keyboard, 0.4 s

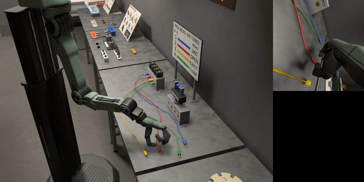R 84 951 979, 14 82 -56, 98 -3 21, 16, tips 22 32 129, 23 81 130, 8 52 89, -14 49 79. Base. Camera 1862, -2 53 85, 100 4 0

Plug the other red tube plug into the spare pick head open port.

> r4 w1 k9 q2 l2
